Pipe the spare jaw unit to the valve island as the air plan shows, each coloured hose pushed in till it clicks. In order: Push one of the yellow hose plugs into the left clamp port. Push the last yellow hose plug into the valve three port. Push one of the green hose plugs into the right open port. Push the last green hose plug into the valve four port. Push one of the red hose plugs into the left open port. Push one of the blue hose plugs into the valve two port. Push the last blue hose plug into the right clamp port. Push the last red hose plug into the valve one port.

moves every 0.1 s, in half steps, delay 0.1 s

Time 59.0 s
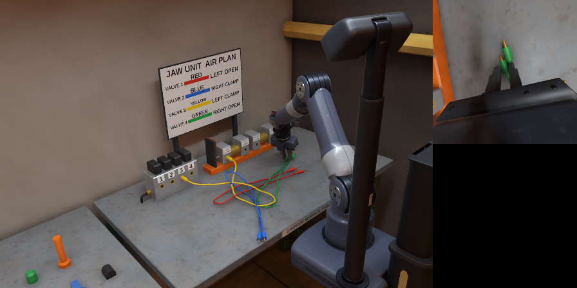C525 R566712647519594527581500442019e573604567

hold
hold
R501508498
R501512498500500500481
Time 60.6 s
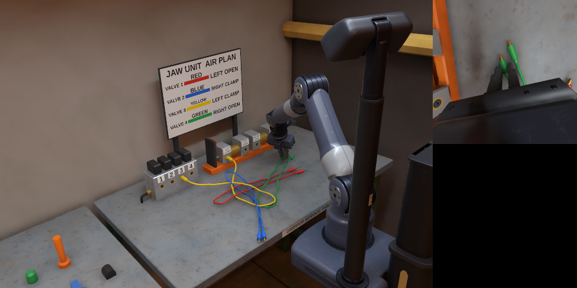C525 R563712649519594527581500442014e572605568

R501502498500500500514
R501498498500500500505
hold
R501502498
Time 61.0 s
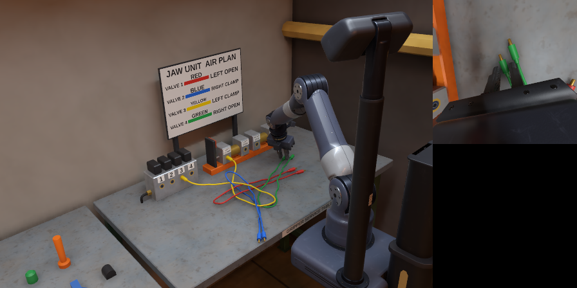C525 R562713649519594527581500442019e571606569

R502504499
R502504499
hold
hold
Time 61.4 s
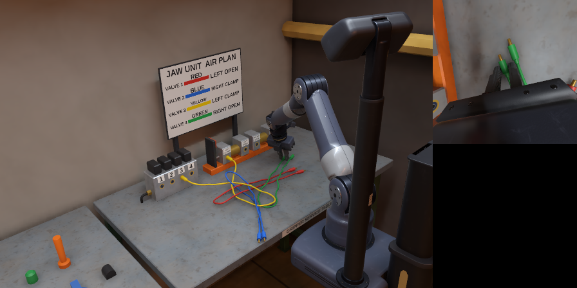C525 R563714649519594527581500442019e571606569

hold
R500502500
R500504500500500500481
hold
hold
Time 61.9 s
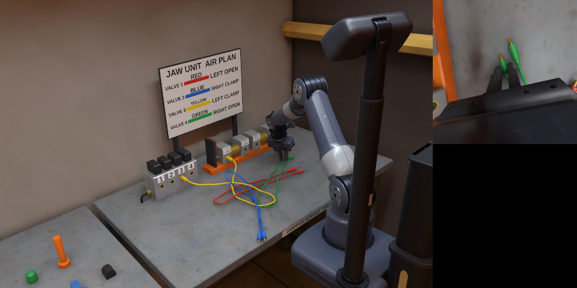C525 R562714649519594527582500442015e571607569

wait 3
R501498498500496500500
R497492497500488500500
R492482498500478500500
R488476497500470500500
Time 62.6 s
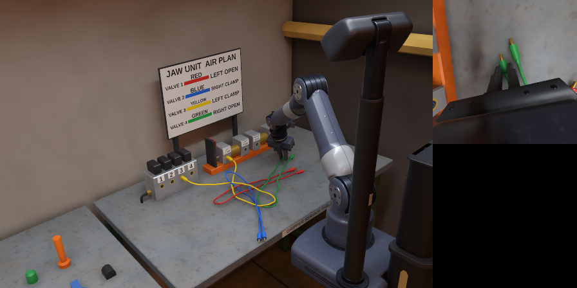C525 R562713649518594528584500445014e571606569

R486472496499466502500
R486470496499464502500
R486470496500464500500
R484472498500464500500
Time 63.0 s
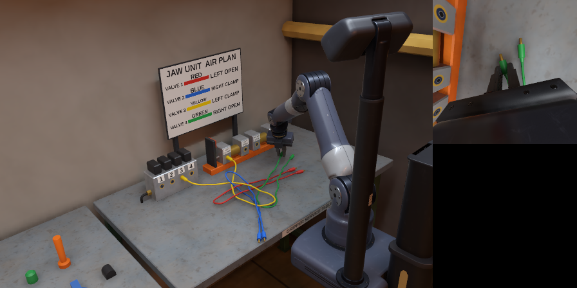C525 R559708648510594531595500468014e573602565

R482472497500462500500
R481474495500462500500
R477478494501464502500
R475480493499464502500
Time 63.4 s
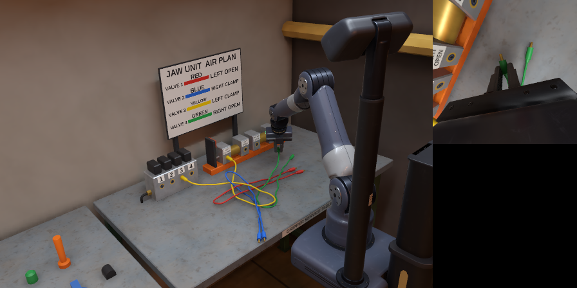C525 R555702648502594533600500496014e574599562

R473480493500462500500
R473480493500462500500
R473478493500462500500
R475480493500464500500
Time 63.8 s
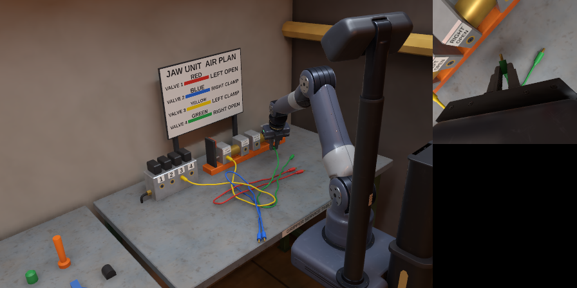C525 R548697646491594532596500528014e575597559

R474486495499464502500
R475494500499466502500
R477512508500470500500
R477524515500474500500
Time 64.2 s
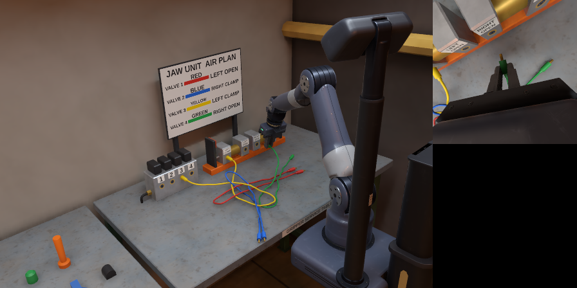C525 R543695646483594529587500549014e575597559

R482524514500480500500
R489518509502488501500
hold
R500500500500498500500
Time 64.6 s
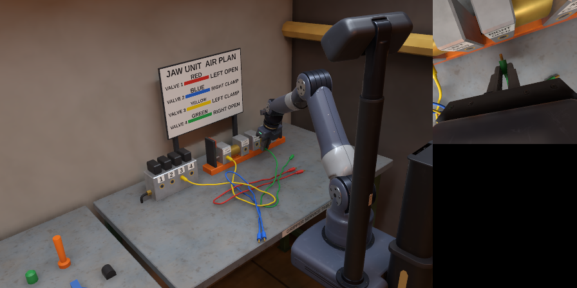C525 R539700649479594526578500562014e573601564

hold
hold
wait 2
R501500511
R501500521
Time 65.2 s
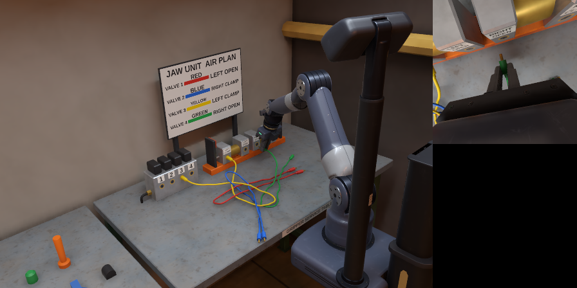C525 R539700649479594526578500563014e573602564

R500500525
R500500523
R497500518
R494498513
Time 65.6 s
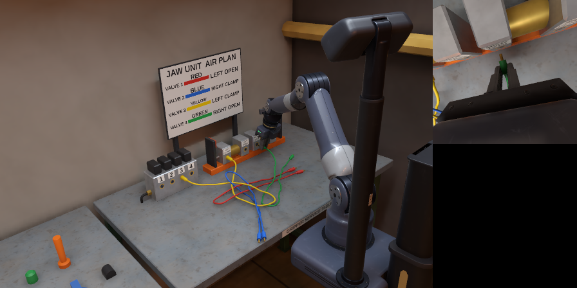C525 R539701654479594526578500563014e572605568

R492496508
R494498507
R494500507
R494498507
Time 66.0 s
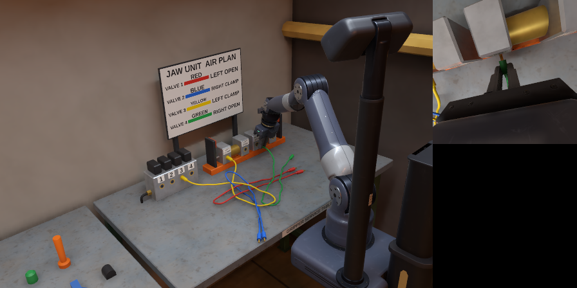C525 R537701657479594526578500563014e571607570

R495498505
hold
hold
hold
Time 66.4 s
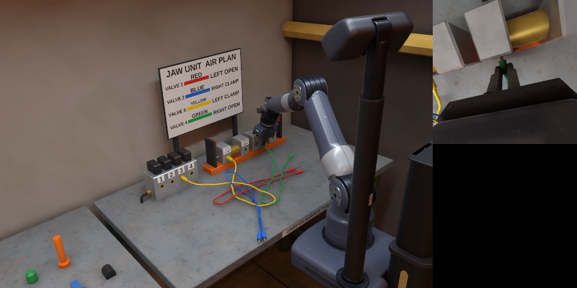C525 R537701658480595525578500563014e571607570

R494498509
R488498513
R485500517
R485500519
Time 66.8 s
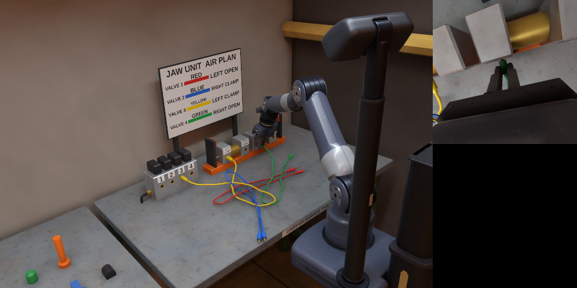C525 R536701659480595525578500563014e571609571

R488500515
hold
R495500505
R503500497
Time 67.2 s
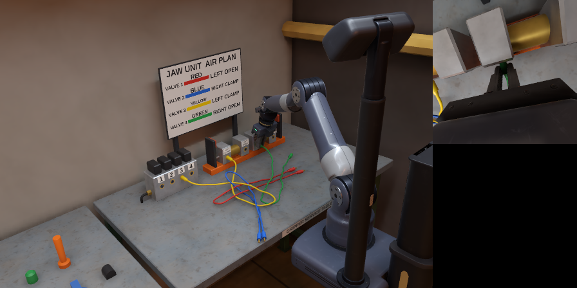C525 R536701659480595524578500563014e570610572

R503498495
R504498495
hold
hold
R501498496500500500518
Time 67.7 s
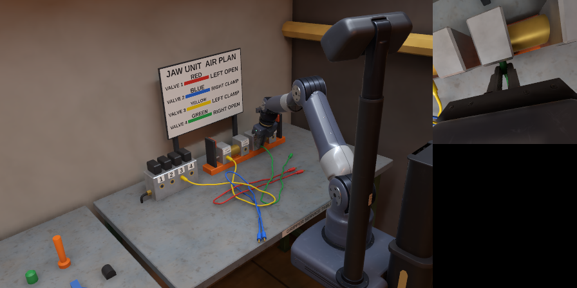C525 R536701659479594526578500563014e571608571

hold
hold
hold
hold
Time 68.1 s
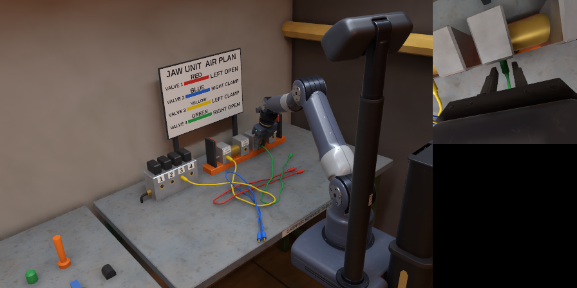C525 R536701659479594526578500563032e571608571

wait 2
R503488497
R506476493500502500500
R512466485500510500500
R518462478500518500500
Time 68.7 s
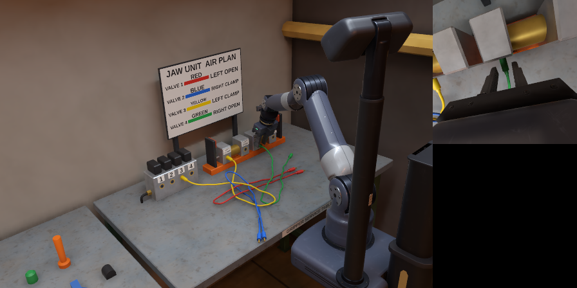C525 R536698658480594526579500561032e571607570

R524468473500526500500
R528478474500530500500
R533486478500534500500
R537494485500536500500
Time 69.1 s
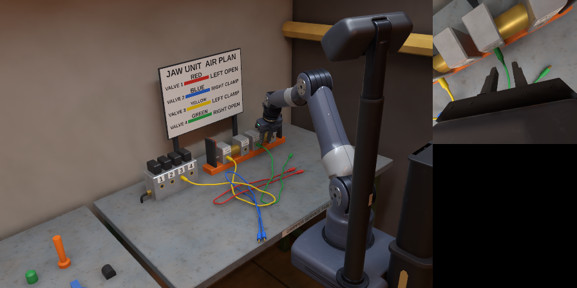C525 R543692652486594530591500541032e574599562

R541502493500536500500
R547506496500536500500
R549508497500534500500
R546508498500536500500
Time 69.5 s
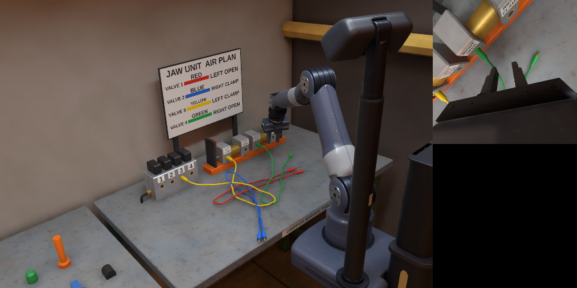C525 R551693651494594533598500518032e575598560

R546510498500536500500
R546510498500536500500
R546510498500536500500
R546514498498536499500
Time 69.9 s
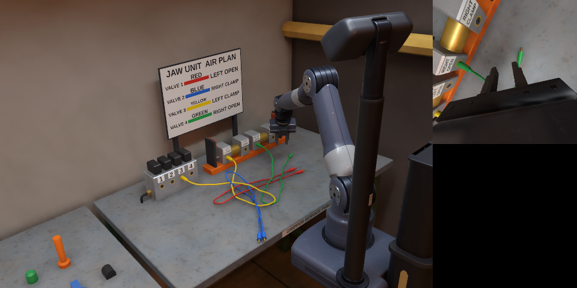C525 R561695651502594533600501490032e577597560

R546516498498536499500
R544518497501536498500
R540518496501534498500
R538516498500532500500
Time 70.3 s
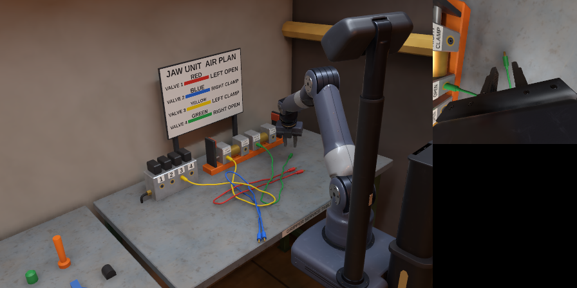C525 R572700651513595530592500461032e579599563

R530512498500524500500
R517506498500514500500
R507502498500506500500
hold
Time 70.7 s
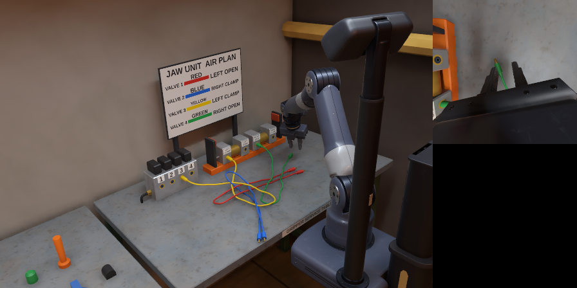C525 R576701651516595528586500450032e580600564

hold
hold
R489512503500496500496
R478528506500492500500
R473540507500492500500
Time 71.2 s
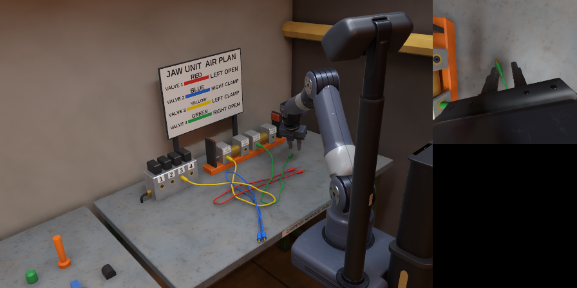C525 R574704651516595528587500451028e580600565

R477542508500492500500
R488538505
R496528501
R501516498
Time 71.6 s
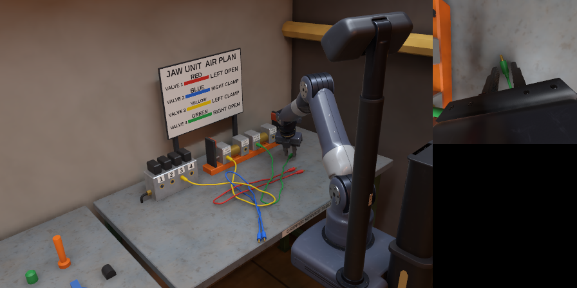C525 R570713653515595529589500455028e577606570

R501508498
R501504498
hold
R501502498500500500473
hold
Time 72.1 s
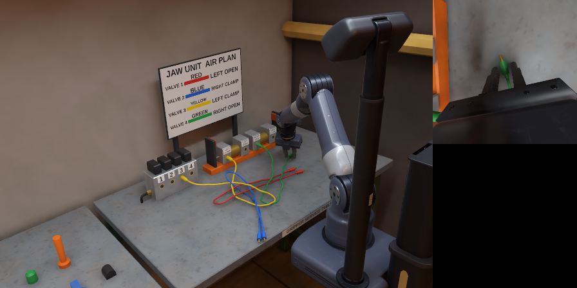C525 R570714653515595529589500455028e576606571

hold
hold
hold
hold
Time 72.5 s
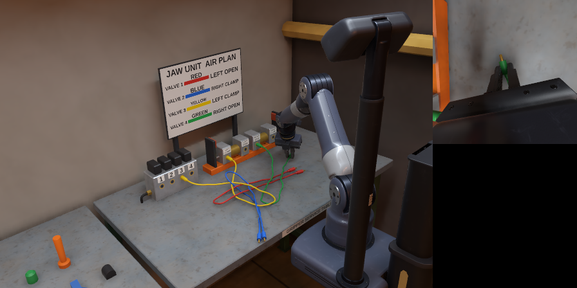C525 R570714653514595529589500455014e576606571

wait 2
R499494496500498500500
R495484495500494500500
R488464491500490500500
R481452487500488500500
R466448478500484500500
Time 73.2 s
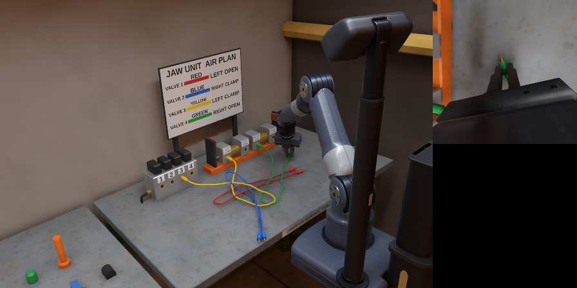C525 R569711652513595529591500459014e576604568

R453450469500480500500
R439452459500478500500
R426456451500476500500
R419460447500474500500
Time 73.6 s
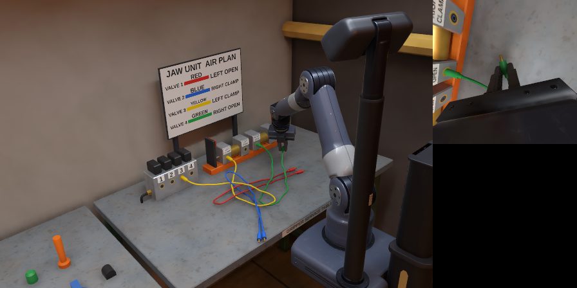C525 R559700646509594531596500472014e574597560

R418462445499474502500
R420466445498476501500
R418468445500474500500
R414480442500474500500
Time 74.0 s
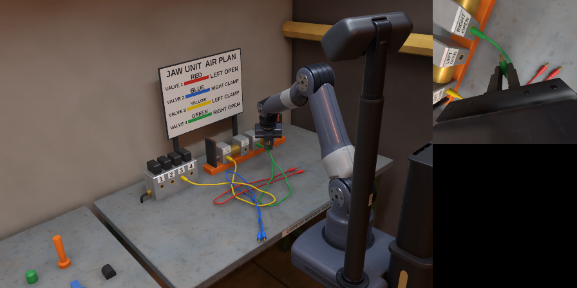C525 R541692634503595532600500491014e570592550

R412490441499474502500
R414498442499474502500
R412502441500474500500
R410502441500474500500
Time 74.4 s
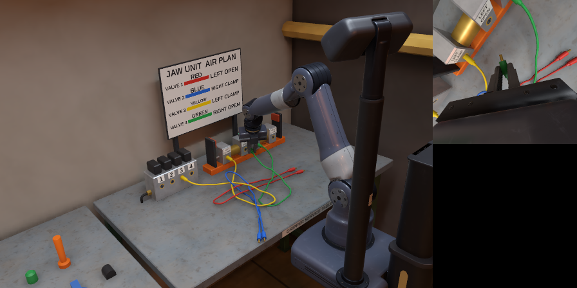C525 R521689621496594533599500511014e565590543

R409502440498472501500
R410502441498472501500
R411502439499474502500
R411502439500474500500
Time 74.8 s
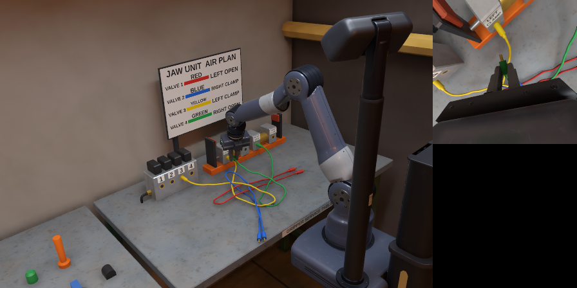C525 R501690609490595531595500531014e558591539

R412502441500474500500
R412502441499474502500
R416504444499474502500
R427512457499478502500
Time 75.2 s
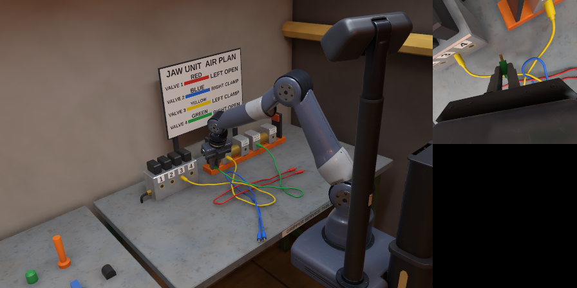C525 R479690594483594528586500551014e548594535

R441522474499482502500
R460534493500488500500
R477540508500492500500
R488532513
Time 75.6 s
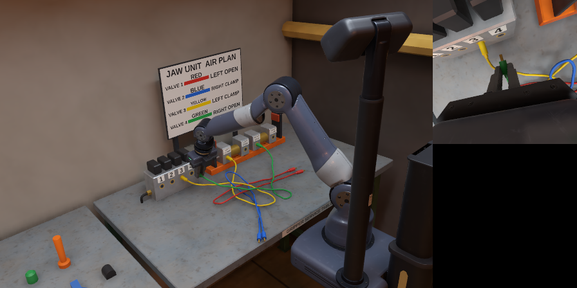C525 R467696589481595526579500561014e542598535

R495518511499498502500
R499508504
hold
hold
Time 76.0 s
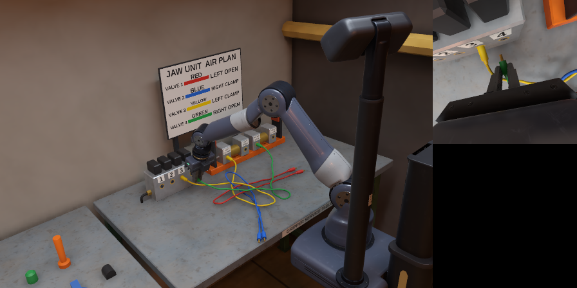C525 R465701591479595525578500563014e539602538

hold
hold
hold
R504496501
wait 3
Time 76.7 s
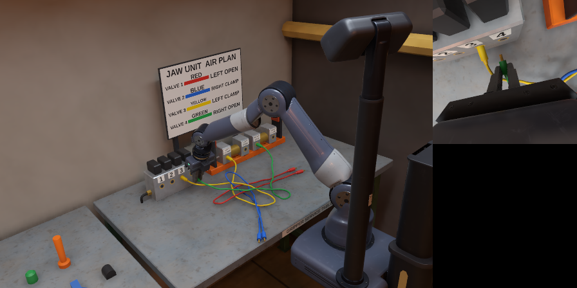C525 R465701591479595525578500563014e539602538

hold
R504498501
R504498509
R503498519
R502498523
R502498523
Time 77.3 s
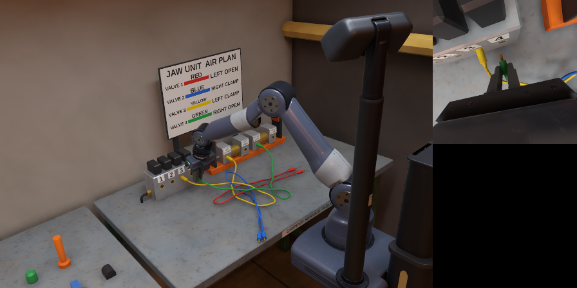C525 R465701593479595525578500563014e539602539

R499498518
R495498511
R494498509
R496498507
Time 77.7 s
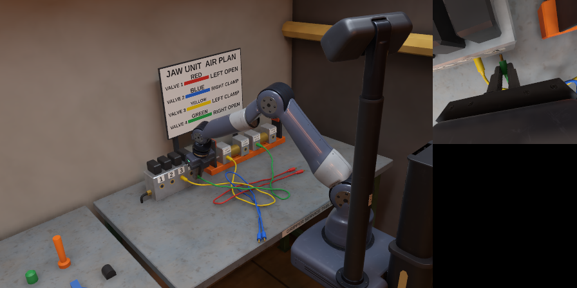C525 R465701598479595525578500563014e538604541

R495498509
R494498509
hold
hold
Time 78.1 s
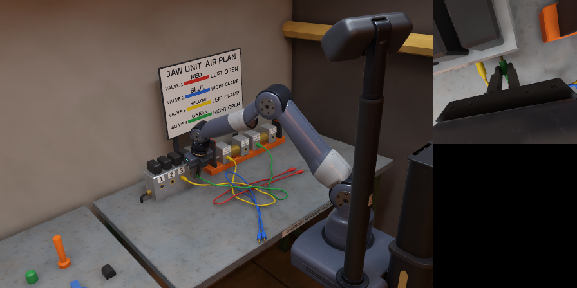C525 R463701599480595525578500563014e537605542

hold
R493498511
R490498516
R489498518
R487498519
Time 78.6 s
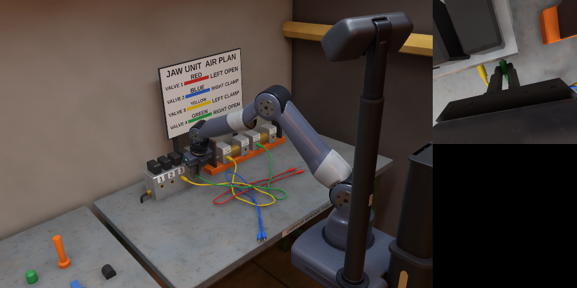C525 R463701600481595524578500563014e536607543

R487498517
hold
R498498506
R505498497
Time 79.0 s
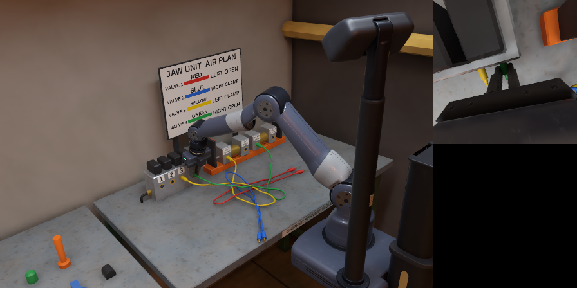C525 R462701601481595524578500563014e536608544

R508498494
hold
hold
R505498497501500498518
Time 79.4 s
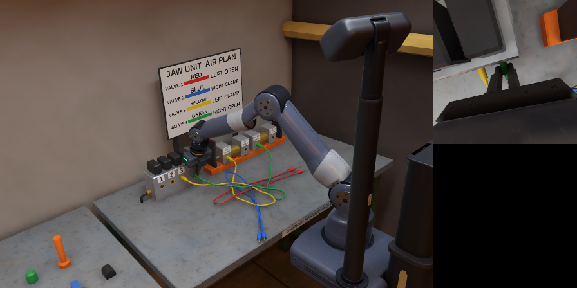C525 R462701601479594526578500563014e537606543

R504498499
hold
R502498501
hold
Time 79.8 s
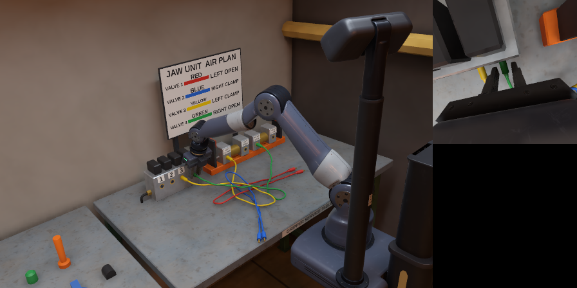C525 R462701601480594526578500563032e537606543

hold
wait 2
R505486497
R508474492499504502500
R518464480499510502500
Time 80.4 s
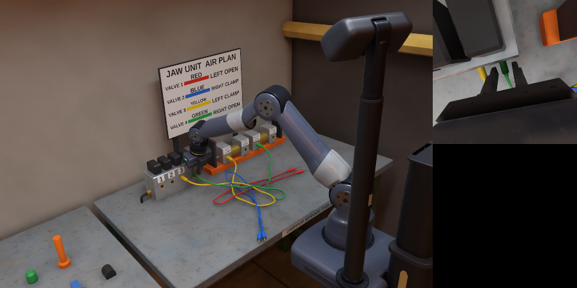C525 R462700601480595526578499563032e537606543

R530458473500516500500
R544464475500524500500
R557478482500532500500
R569490498500536500500
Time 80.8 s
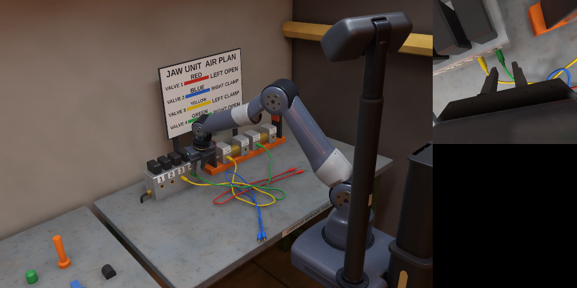C525 R468692596482594528585500553032e542599538

R578496511500536500500
R580502519498536499500
R579502521499538498500
R581502522501538498500
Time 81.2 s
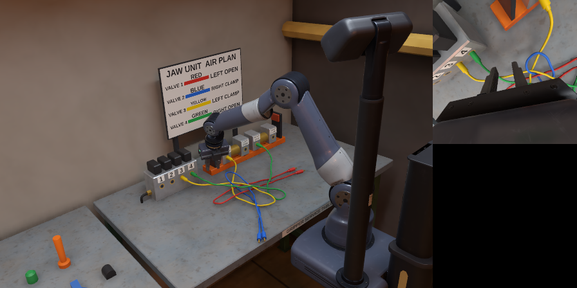C525 R484691597490595531596501528032e549594536

R582502520500536500500
R580502520500536500500
R582504520500538500500
R580504520500536500500
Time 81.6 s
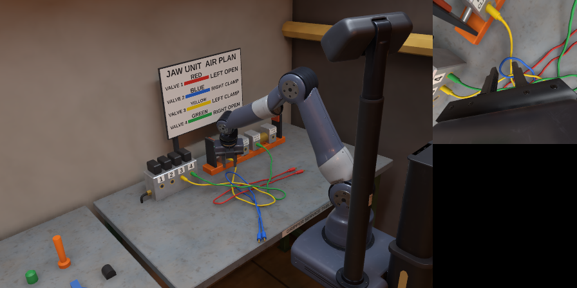C525 R501692602500595532600500500032e556591536

R580502520501536498500
R580502520501536498500
R580502520500536500500
R582502518500538500500
